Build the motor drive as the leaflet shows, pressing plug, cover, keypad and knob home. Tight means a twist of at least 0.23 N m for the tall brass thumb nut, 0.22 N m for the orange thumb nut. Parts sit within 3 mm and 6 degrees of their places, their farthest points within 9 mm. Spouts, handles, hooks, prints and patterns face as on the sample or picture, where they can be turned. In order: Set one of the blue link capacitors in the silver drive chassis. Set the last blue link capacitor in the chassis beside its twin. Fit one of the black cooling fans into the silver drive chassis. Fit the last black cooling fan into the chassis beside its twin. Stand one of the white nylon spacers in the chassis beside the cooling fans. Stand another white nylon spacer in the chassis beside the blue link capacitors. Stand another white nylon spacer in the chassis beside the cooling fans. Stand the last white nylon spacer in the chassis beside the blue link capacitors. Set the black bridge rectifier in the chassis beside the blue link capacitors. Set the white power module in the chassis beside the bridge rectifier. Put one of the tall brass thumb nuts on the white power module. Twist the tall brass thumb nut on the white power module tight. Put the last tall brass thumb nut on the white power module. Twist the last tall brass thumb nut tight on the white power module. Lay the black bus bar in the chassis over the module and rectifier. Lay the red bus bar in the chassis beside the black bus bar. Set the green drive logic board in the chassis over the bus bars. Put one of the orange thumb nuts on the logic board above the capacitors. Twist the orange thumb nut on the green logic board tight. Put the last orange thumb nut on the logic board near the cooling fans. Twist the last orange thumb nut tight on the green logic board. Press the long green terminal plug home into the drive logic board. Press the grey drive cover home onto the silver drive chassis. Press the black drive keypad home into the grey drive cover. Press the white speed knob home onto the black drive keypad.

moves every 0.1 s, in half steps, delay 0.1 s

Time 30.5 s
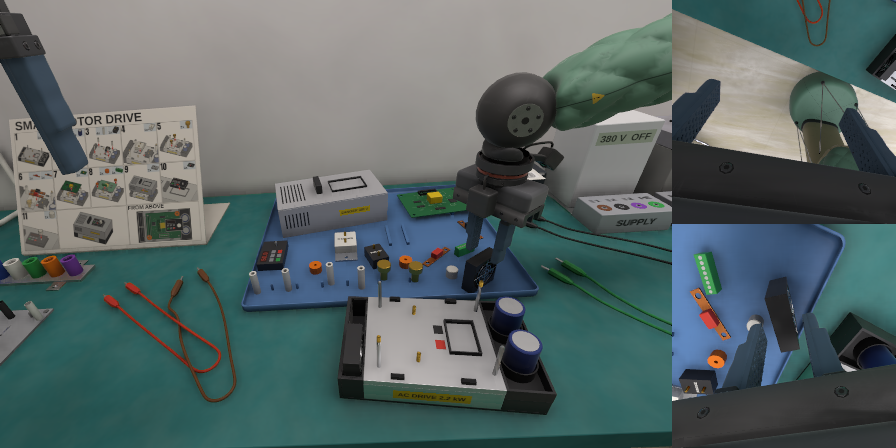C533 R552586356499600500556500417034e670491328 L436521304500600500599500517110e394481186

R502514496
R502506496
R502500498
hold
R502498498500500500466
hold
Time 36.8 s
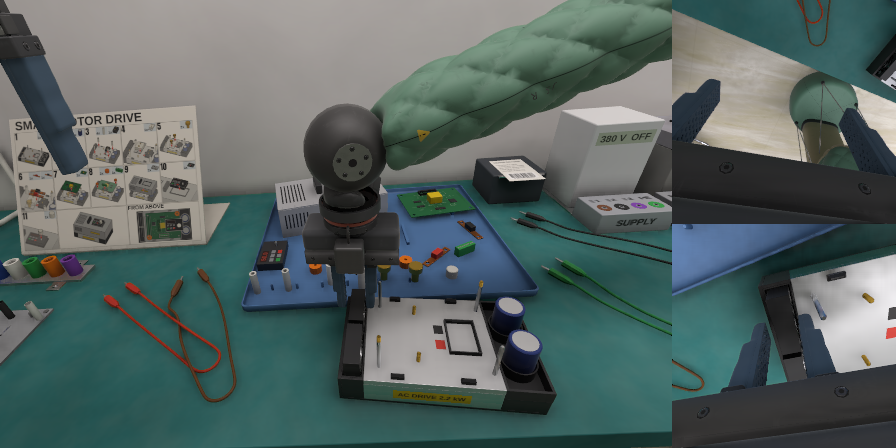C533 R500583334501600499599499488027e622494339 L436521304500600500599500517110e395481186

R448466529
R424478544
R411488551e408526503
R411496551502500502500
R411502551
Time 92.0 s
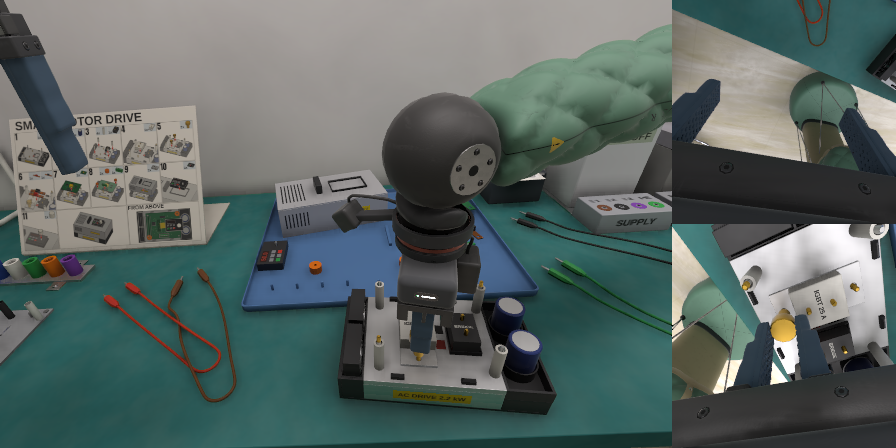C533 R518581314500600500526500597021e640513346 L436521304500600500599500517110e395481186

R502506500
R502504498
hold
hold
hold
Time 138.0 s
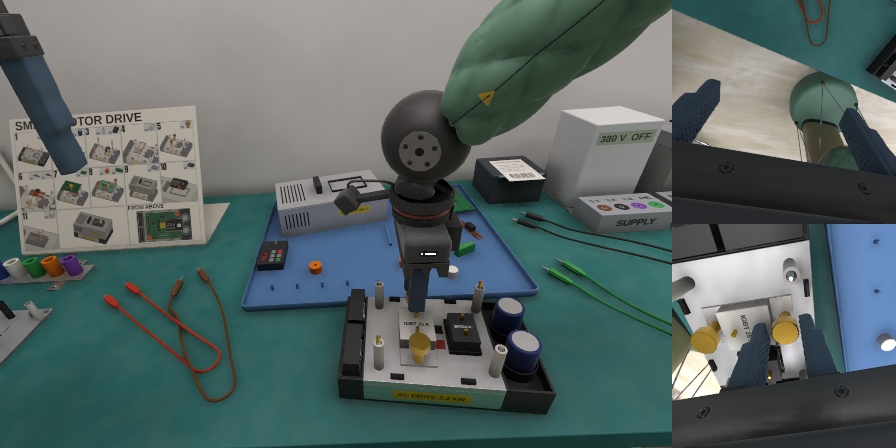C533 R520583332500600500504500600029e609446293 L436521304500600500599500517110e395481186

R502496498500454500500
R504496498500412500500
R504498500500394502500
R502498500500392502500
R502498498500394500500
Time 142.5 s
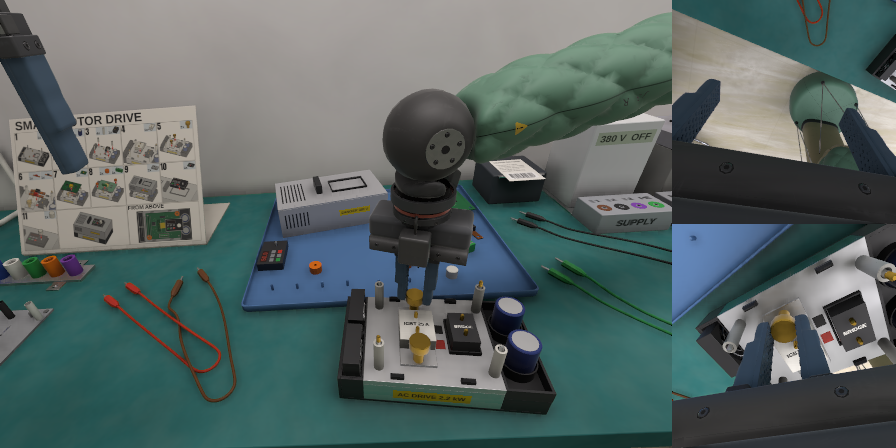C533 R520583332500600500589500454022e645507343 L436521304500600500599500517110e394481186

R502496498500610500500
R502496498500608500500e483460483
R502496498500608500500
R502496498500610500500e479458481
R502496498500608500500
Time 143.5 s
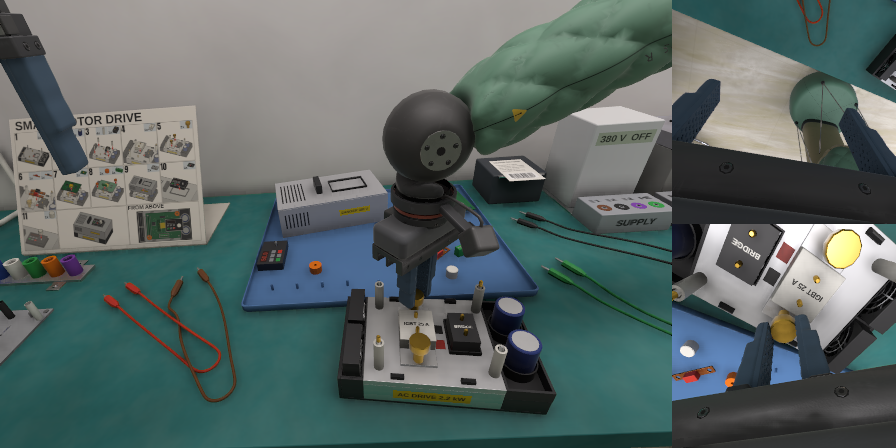C533 R521583332500600501410500456022e636477327 L436521304500600500599500517110e394481186

R500498496498608500500e462450464
R500498496498610500500
R500498496500608500500
R500498496500608500500
R500498496500610500500
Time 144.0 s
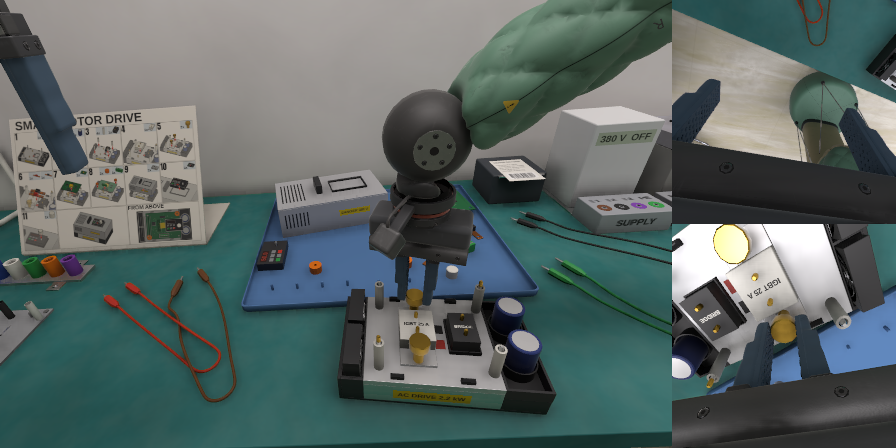C533 R521583332500600500411500546022e629464317 L436521304500600500599500517110e394481186

R500498496500610500500
R500498496500608500500
R500498496500608500500
R500498496500604500500
R500498496500566500500
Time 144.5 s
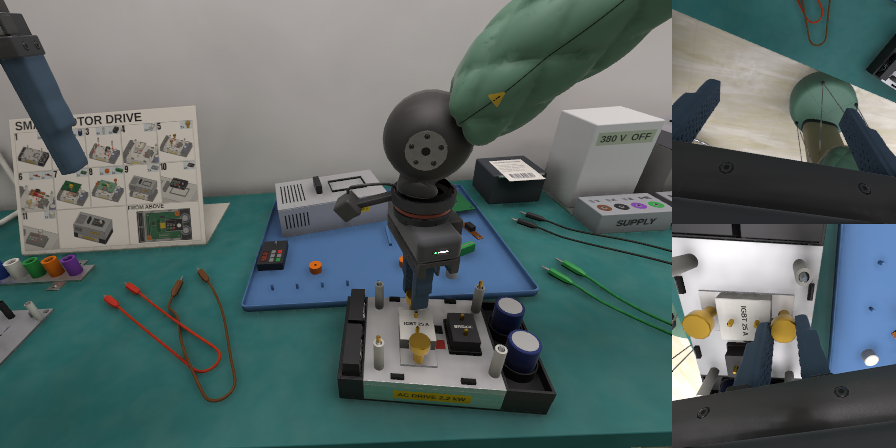C533 R521583332500600500504500600022e612447296 L436521304500600500599500517110e395481186

hold
R500498496500502500500
hold
R500498496500498500510
R500498496500498500507
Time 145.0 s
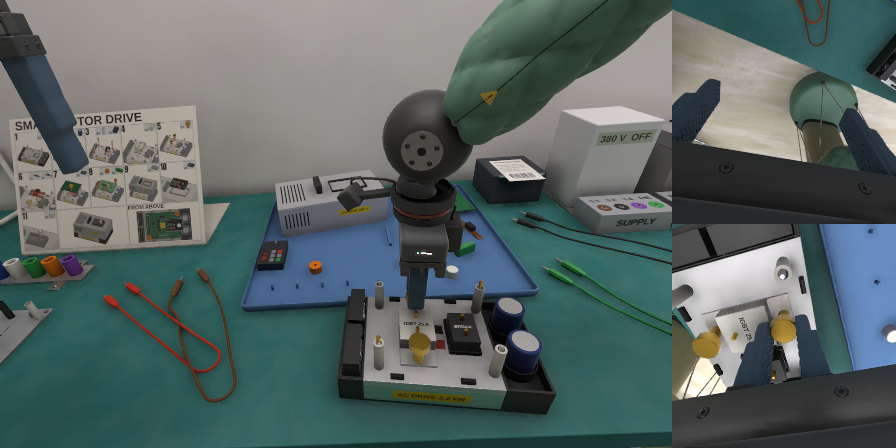C533 R521583332500600500513500599028e610446294 L436521304500600500599500517110e395481186

hold
hold
R502498498500492500500
R504498498500454500500
R504498498500414500500
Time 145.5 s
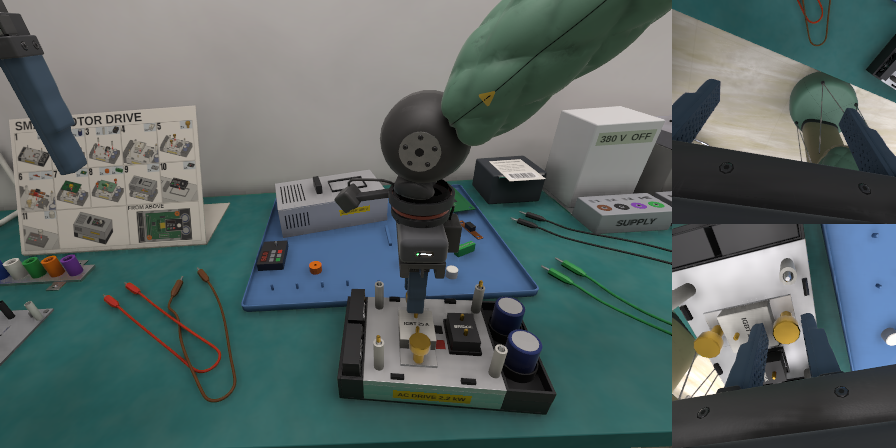C533 R520583332500600500498500600029e612447296 L436521304500600500599500517110e395481186

R504498500500396500500
R502498500500392500500
R502498498500392500500
R500496498500392502500
R502496498500394502500
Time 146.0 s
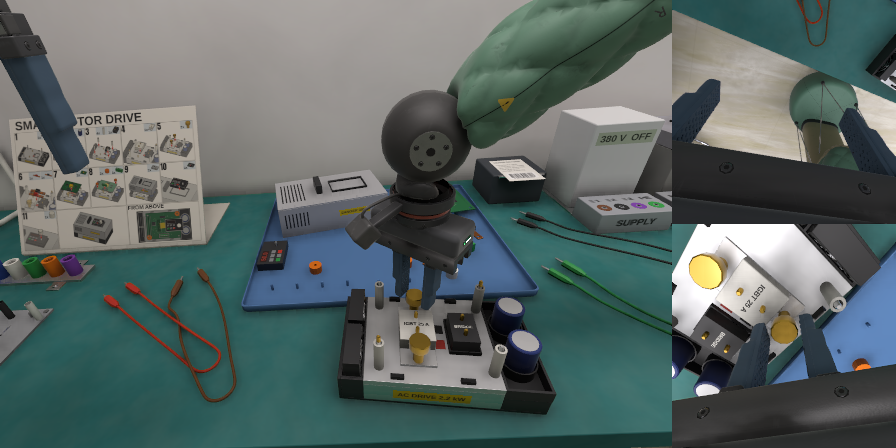C533 R520583332500600500420500560029e625459311 L436521304500600500599500517110e395481186

R504498498500392500500e532566560
R502498498500394500500
R502498498500394500500
R502498498500392500500e519564547
R502498498500394502500
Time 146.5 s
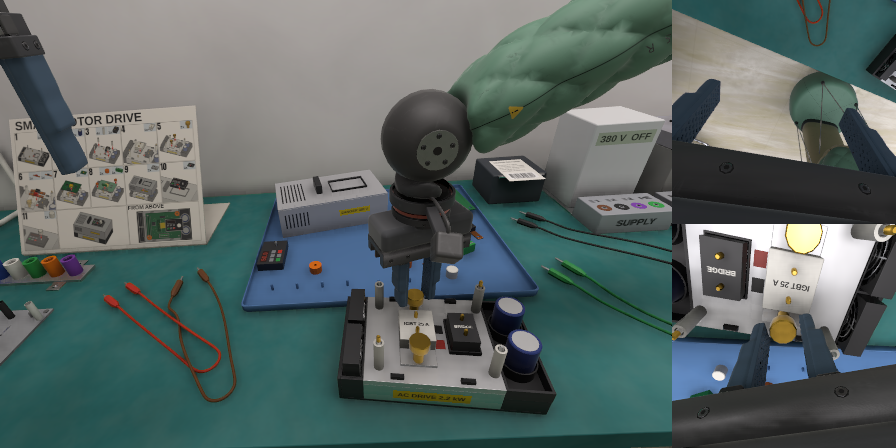C533 R520583332500600500412500453029e637478328 L436521304500600500599500517110e395481186

R502498498500392502500e514560539
R504498500500392500500
R502496498502394500500
R502498498500392500500e508558532
R502498498500392500500
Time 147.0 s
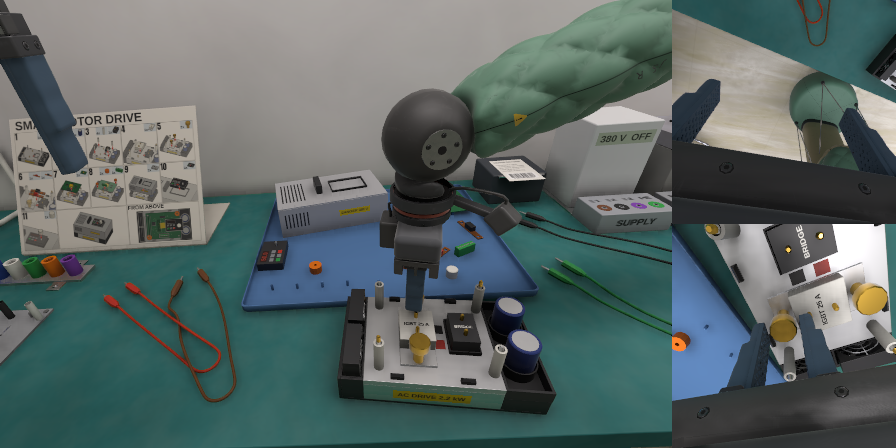C533 R520583332500600500485500401029e641490336 L436521304500600500599500517110e394481186

R502498498500394500500e504552528
R502498498500392500500
R502498498500392500500e501550524
R502498498500392500500
R502498500500392500500e501546520
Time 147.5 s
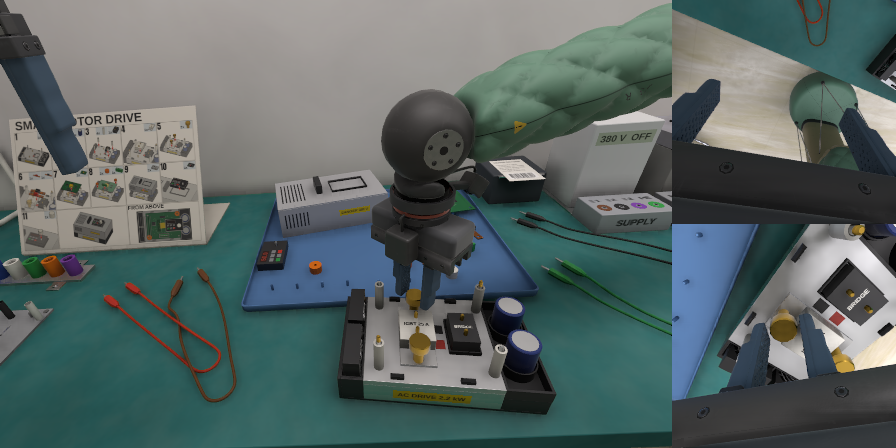C533 R520583332500600500577500436029e644503342 L436521304500600500599500517110e394481186

R504498498500392500500
R502498498500392500500e499542516
R502498498500394500500
R502498498500394500500
R502498498500392500500e497542514
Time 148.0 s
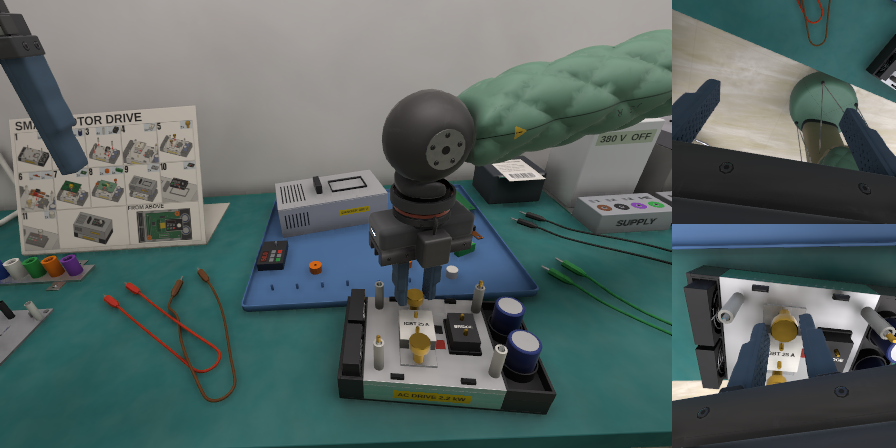C533 R520583332500600500594500533029e645514346 L436521304500600500599500517110e394481186

R502498498500402500500
R502496498500438500500
R502498498500478500500
hold
R502498498500500500496
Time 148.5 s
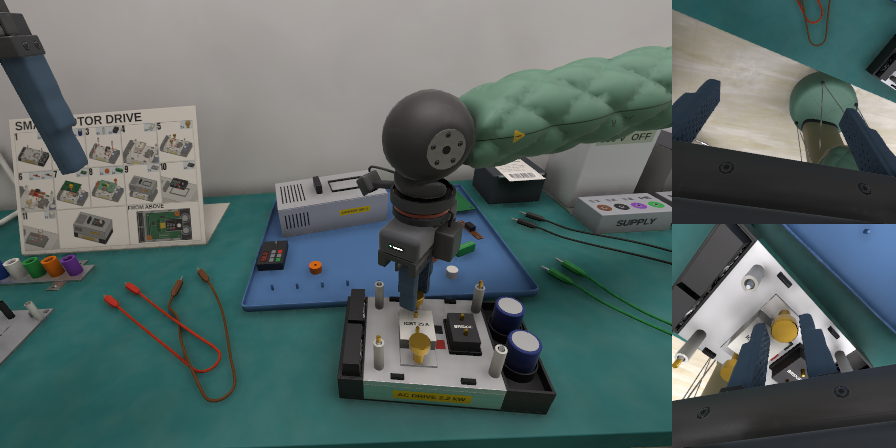C533 R520583332500600500560500580029e645521348 L436521304500600500599500517110e395481186

hold
R504496500500502500496
hold
R502496498500500500496
hold
R502496498500508502496
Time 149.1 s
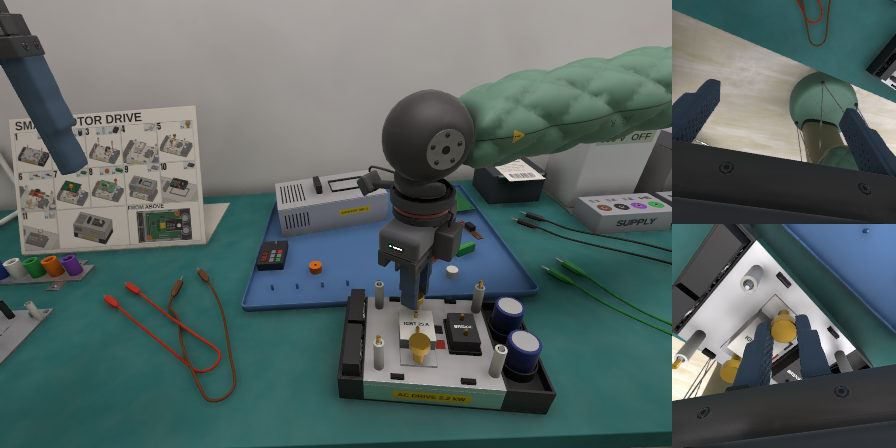C533 R520583332500600500561500580022e645521348 L436521304500600500599500517110e395481186

R502496498500546500505e494488498
R502496498500584500500
R502496498500602500500e496470492
R502498498500606500500
R502498498500604500500e493468490
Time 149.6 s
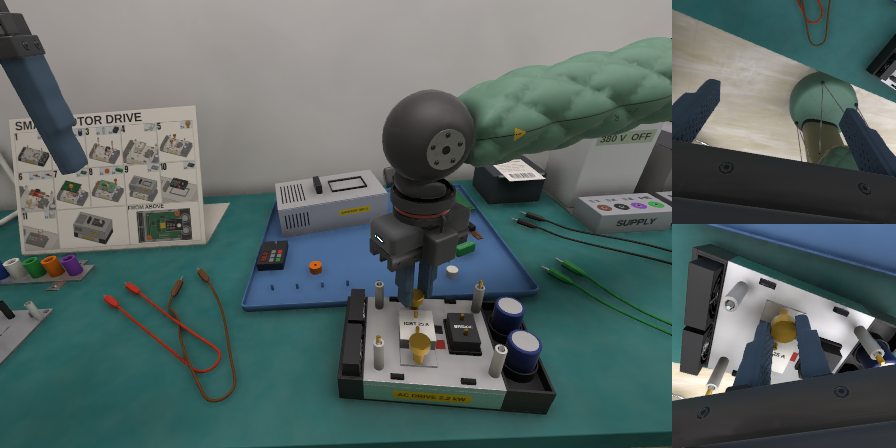C533 R520583332500600500596500527022e645514346 L436521304500600500599500517110e394481186

R502498498500606500500
R502498498500606500500e489466489
R502498498500606500500
R502498498500606500500e487464487
R502498498500608500500
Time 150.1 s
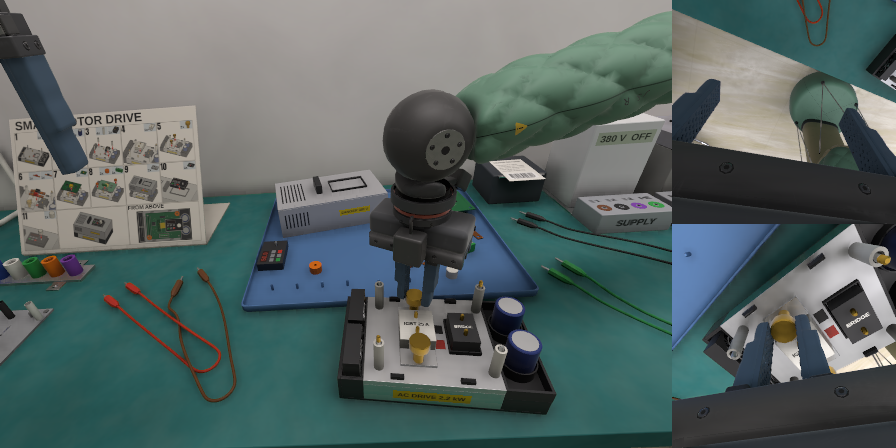C533 R520583332500600500575500433022e644503342 L436521304500600500599500517110e394481186

R502498498500608500500e483462483
R502498498500604500500
R502498498500608500500e481458481
R502498498500608500500
R502498496500610500500e477456477
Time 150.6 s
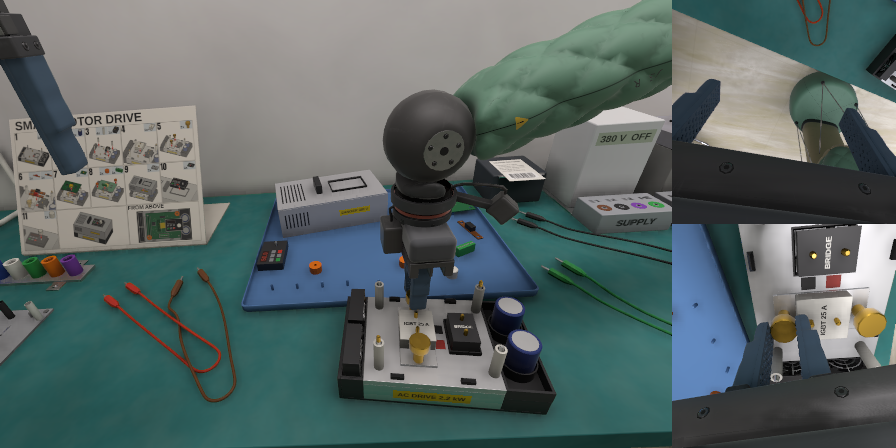C533 R520583332500600500483500401023e641490336 L436521304500600500599500517110e394481186

R502498496500610500500
R504498496498608500500e472454474
R504498496498610500505
R502500496500608500500
R500500496500610500500e462450464
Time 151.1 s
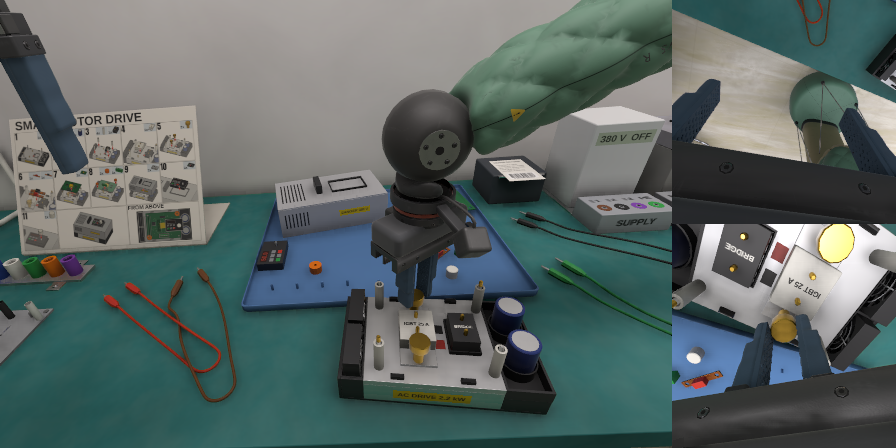C533 R521583332500600500407500463023e636476327 L436521304500600500599500517110e394481186

R500500496500608500500
R500500498500610500500
R500500498500608500500e451448457
R502500498500610500500
R502500498500610500500
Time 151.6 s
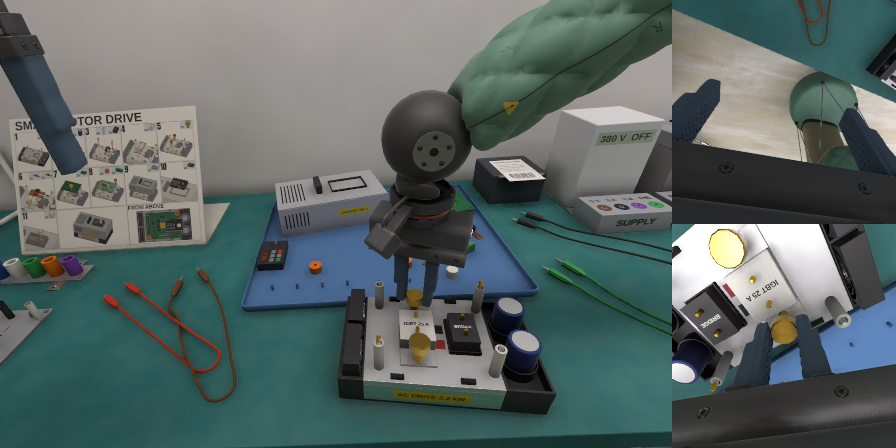C533 R520583332500600500413500550023e628463316 L436521304500600500599500517110e394481186

R502500498500612500500
R504500498500612500500
R504500498500604500500
R500500496500568500500
hold
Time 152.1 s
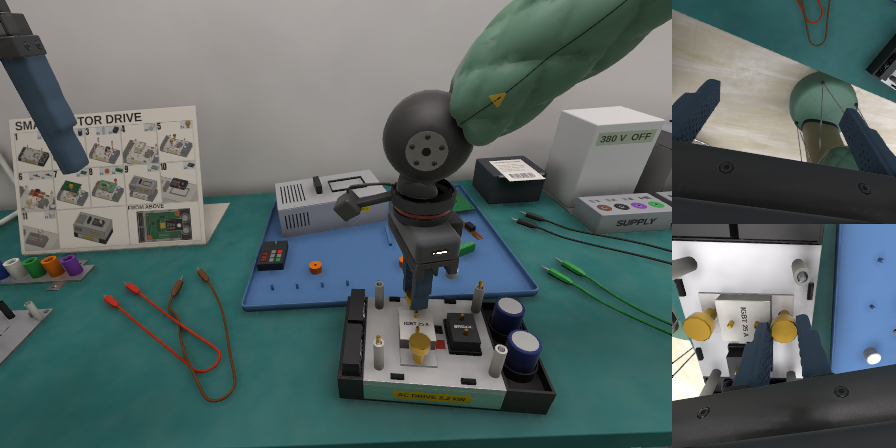C533 R521583332500600500496500600023e614449299 L436521304500600500599500517110e395481186

hold
hold
R502500496500502502510
R502500496500502500509
R502500496498500500500
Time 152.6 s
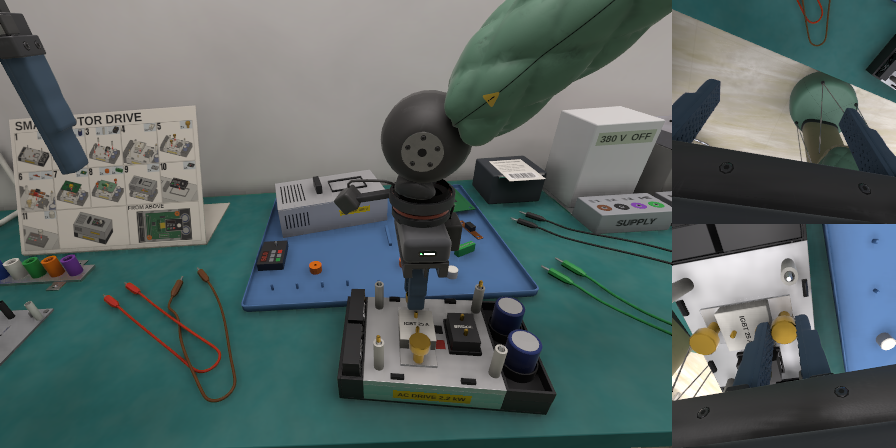C533 R520583332500600501506499600022e612447297 L436521304500600500599500517110e395481186

hold
hold
hold
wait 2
R504482498
R508466506
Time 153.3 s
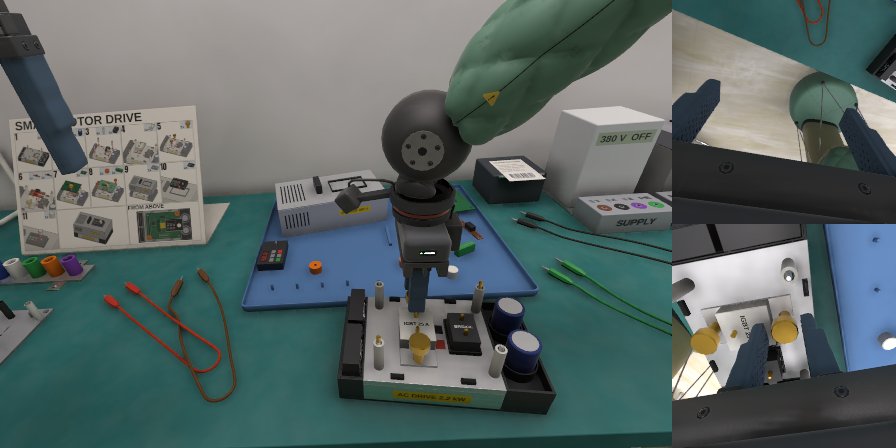C533 R520583332500600500506500600031e613448297 L436521304500600500599500517110e395481186

R524460531502494500500
R541466556500490500500
R552480573500488500500
R559494583500486500503
R557504587500486500500
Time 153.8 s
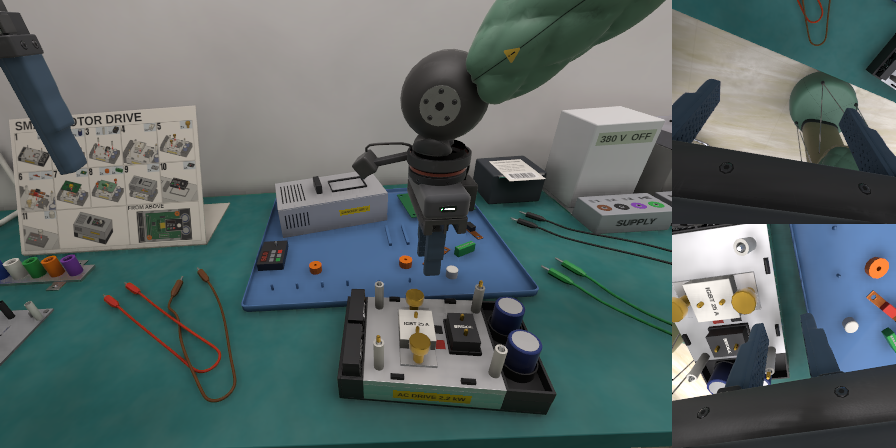C533 R530576346500600500498500600031e627451302 L436521304500600500599500517110e395481186

R557510585500488500500
R559512585502488500500e543548552
R559514581502486500500e564570566
R559518583502486500500e583598581
R561524585502488500500e589614585
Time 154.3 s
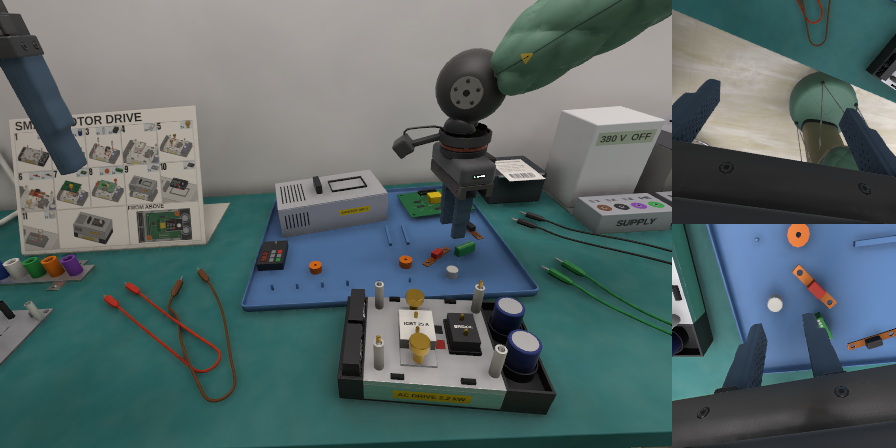C533 R543579367500600500487500599034e640461313 L436521304500600500599500517110e394481186

R561528585500488500500e581618577
R555528579500488500500e562608563
R548528569502490500500e543592548
R539528556502492500500e522566533
R528526538502494500500e503540522
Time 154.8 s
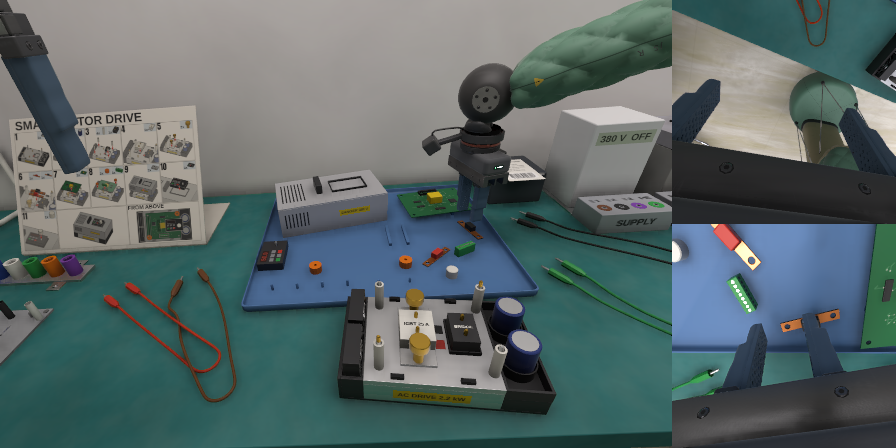C533 R558587390500600500476500597034e662489330 L436521304500600500599500517110e394481185

R517520523502496500500
R510510507
hold
R502498498
hold
